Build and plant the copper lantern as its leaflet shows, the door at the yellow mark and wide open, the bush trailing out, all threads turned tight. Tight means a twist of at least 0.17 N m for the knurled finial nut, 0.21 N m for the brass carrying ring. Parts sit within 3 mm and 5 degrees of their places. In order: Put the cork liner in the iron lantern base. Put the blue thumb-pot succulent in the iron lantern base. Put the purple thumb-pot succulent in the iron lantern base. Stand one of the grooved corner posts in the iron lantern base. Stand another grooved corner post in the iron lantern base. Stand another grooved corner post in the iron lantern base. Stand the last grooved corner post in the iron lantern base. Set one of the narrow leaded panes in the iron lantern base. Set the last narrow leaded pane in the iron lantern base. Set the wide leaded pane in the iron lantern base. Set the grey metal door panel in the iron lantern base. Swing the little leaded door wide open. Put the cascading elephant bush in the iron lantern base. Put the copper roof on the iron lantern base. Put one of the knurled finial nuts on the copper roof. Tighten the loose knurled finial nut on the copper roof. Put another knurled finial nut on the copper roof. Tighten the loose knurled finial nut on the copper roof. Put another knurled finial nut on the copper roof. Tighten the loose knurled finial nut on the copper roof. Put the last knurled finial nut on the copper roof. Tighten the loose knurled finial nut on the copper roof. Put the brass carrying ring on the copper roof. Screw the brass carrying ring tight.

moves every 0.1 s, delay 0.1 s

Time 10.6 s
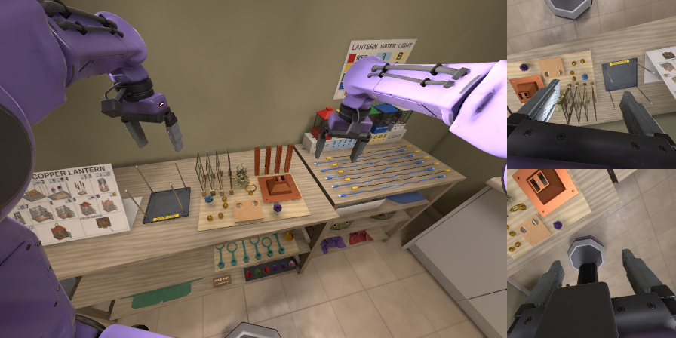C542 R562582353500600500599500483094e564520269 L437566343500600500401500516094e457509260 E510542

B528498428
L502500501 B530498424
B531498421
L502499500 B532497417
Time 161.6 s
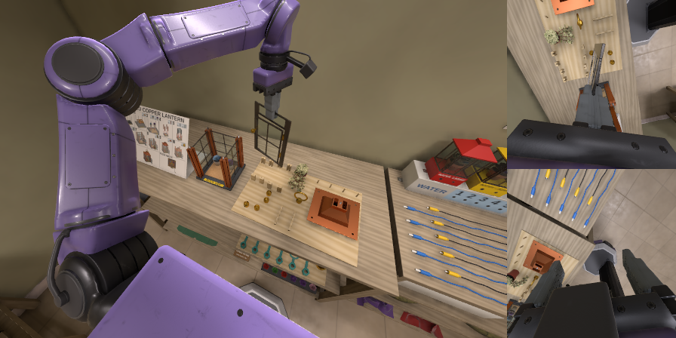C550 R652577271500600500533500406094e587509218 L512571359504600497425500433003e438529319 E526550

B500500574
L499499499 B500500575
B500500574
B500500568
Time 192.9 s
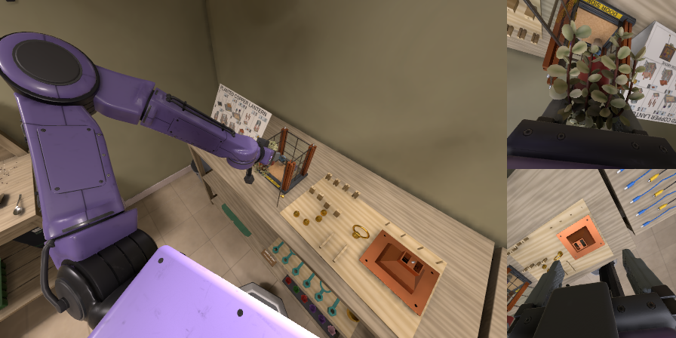C550 R652576271500600500533500406094e588509218 L514617365545563563418501558056e428527314 E526550

L485570492505519497500
L487566492504517498500
L488560492504513499500
L491548494503509499500
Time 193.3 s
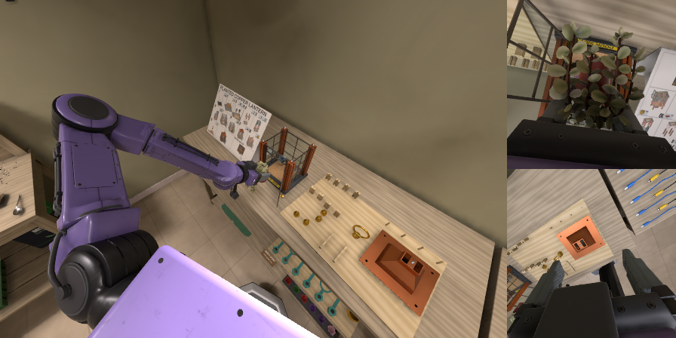C550 R652577271500600500533500406094e588509218 L508642362561558554433500575056e414552322 E526550

L494536496502506499500
L500521501
L506511505
L510503509
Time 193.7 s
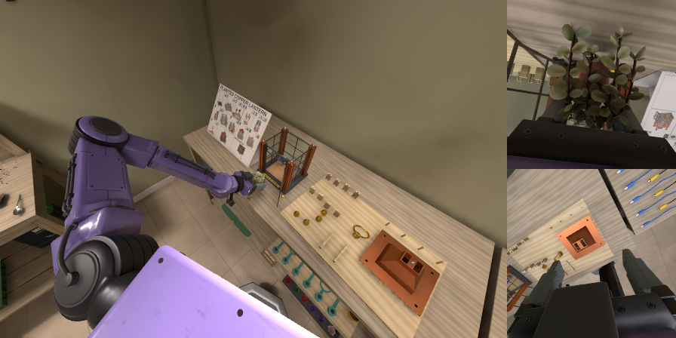C550 R652576271500600500533500406094e588509218 L507654361565557551439499579056e411565324 E526550

L511501509e509503505
L508499506e505502503
Le501501501
hold
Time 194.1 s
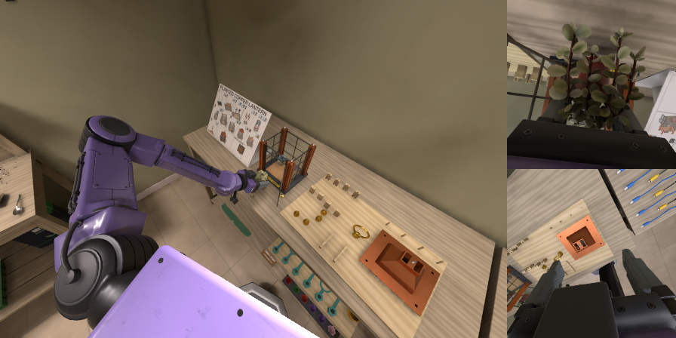C550 R652576271500600500533500406094e588509218 L510655364565557551439499579056e414566326 E526550

hold
hold
L505499504
L510499509501501500500
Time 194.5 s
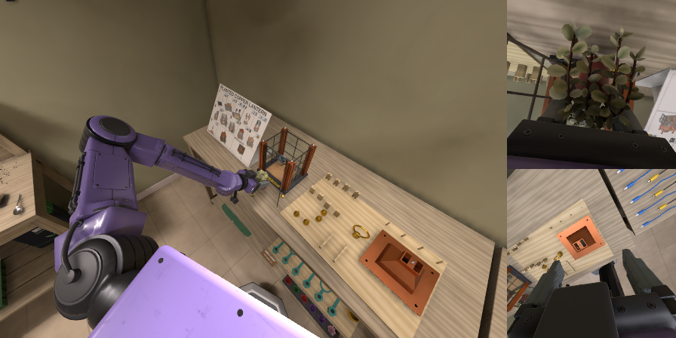C550 R652576271500600500533500406094e588509218 L510655364565557551439499579056e414566326 E526550

L517499515
L521500518
L524499520
L524499520
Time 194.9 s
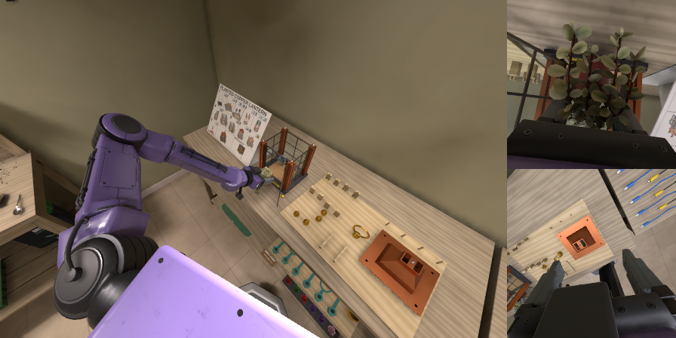C550 R652576271501600500533500406094e588509218 L516655370565556551439499580056e420566329 E526550

L524499520
L523499520
L522499519
L519500517
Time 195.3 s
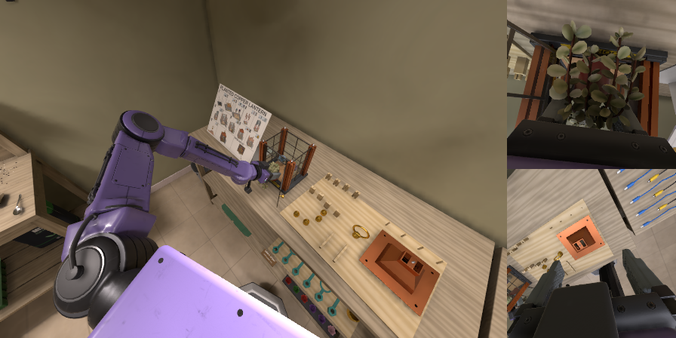C550 R652576271501600500533500406094e588509218 L525655377565556551439499580056e429566332 E526550

L516501514
L512501511
L509501507
L505500505
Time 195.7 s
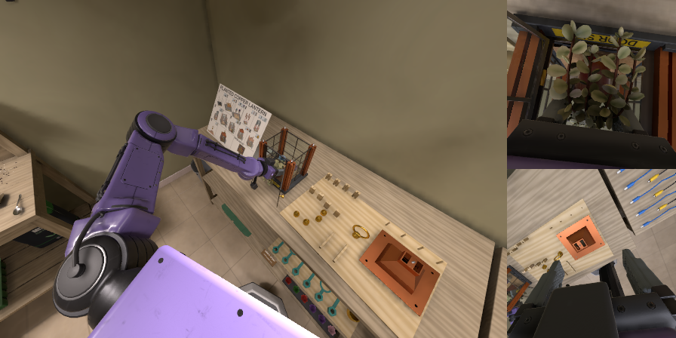C550 R652577271500600500533500406094e588509218 L530655382565556551440499580056e436567333 E526550

L502500502
hold
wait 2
L501501500499500501500
L501502501499500502500
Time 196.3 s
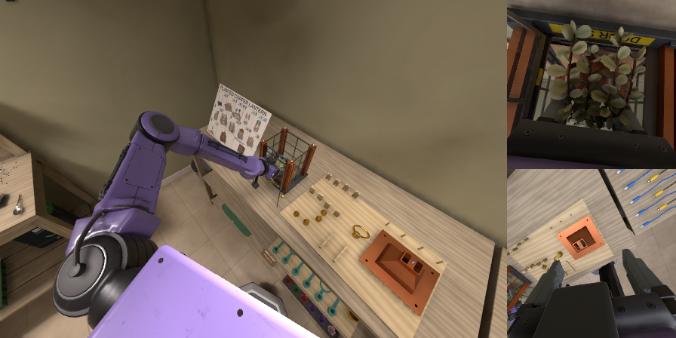C550 R652576271500600500533500406094e588509218 L531656383565556551439498580056e438568334 E526550

L501502501498500503500
L501502501498500503500
L501503501498500502500
L500505500
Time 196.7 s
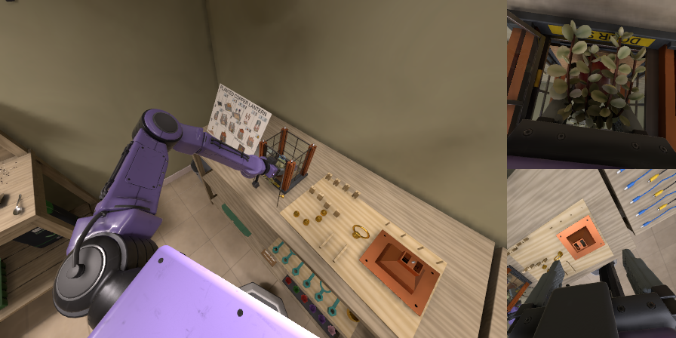C550 R652577271500600500533500406094e588509218 L532657383564559549440498580056e440566334 E526550

hold
L500499500
hold
L500500500
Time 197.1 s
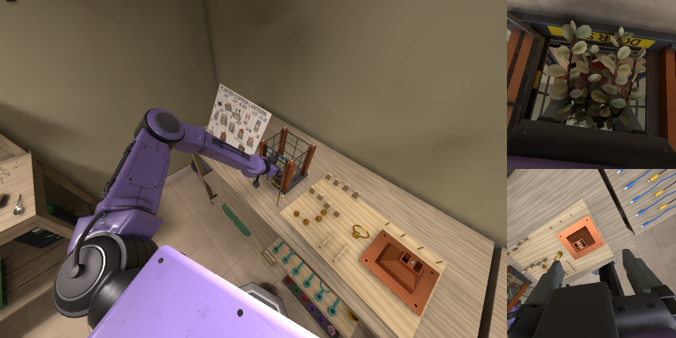C550 R652576271500600500533500406094e588509218 L532657384563560549440499580056e441566334 E526550

hold
hold
hold
L500500499500500500510
hold
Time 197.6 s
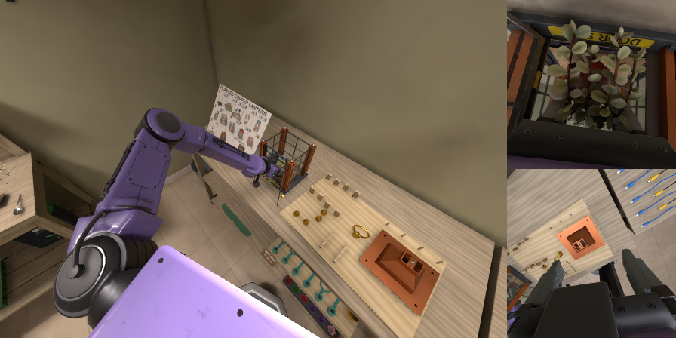C550 R652576271500600500533500406094e588509218 L532657384563560549440499580056e441566334 E526550

hold
hold
L499499500
L495496497
L490491493
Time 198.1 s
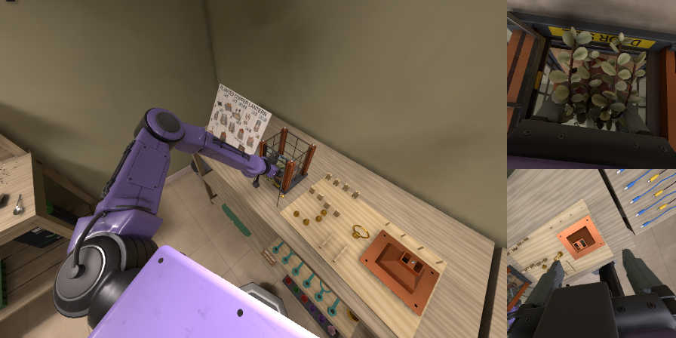C550 R652576271500600500533500406094e588509218 L532657383563560549440499580066e441565334 E526550

L479480485
L468470476
L460461468496496498500
L456456461489491496500
